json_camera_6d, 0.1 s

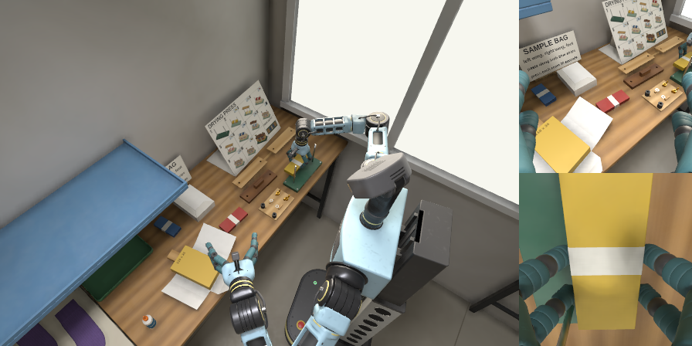R 194 -61 1543, 1 62 79, -79 -48 38, 48, tips 19 -31 130, 19 33 131, -19 33 131, -19 -31 131. L -76 209 892, -22 -52 83, 97 -18 14, 112, tips 19 66 131, 19 -66 131, -19 -66 131, -19 66 131. Base. Camera 1231, -1 -62 -78
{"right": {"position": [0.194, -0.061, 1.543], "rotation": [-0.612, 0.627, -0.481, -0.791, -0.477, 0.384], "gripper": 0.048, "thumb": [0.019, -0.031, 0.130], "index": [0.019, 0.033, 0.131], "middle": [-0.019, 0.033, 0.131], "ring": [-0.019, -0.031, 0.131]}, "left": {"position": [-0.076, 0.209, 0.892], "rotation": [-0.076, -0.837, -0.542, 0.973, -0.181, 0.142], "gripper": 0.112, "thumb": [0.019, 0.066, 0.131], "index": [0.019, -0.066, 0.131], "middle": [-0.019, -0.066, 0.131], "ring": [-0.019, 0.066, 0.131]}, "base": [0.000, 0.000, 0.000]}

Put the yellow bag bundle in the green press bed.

{"right": {"position": [0.220, -0.042, 1.532], "rotation": [-0.611, 0.624, -0.487, -0.791, -0.471, 0.390], "gripper": 0.033, "thumb": [0.019, -0.021, 0.128], "index": [0.019, 0.015, 0.127], "middle": [-0.019, 0.015, 0.127], "ring": [-0.019, -0.015, 0.127]}, "left": {"position": [-0.076, 0.209, 0.893], "rotation": [-0.076, -0.837, -0.542, 0.973, -0.181, 0.143], "gripper": 0.112, "thumb": [0.019, 0.066, 0.131], "index": [0.019, -0.066, 0.131], "middle": [-0.019, -0.066, 0.131], "ring": [-0.019, 0.066, 0.131]}, "base": [0.000, 0.000, 0.000]}
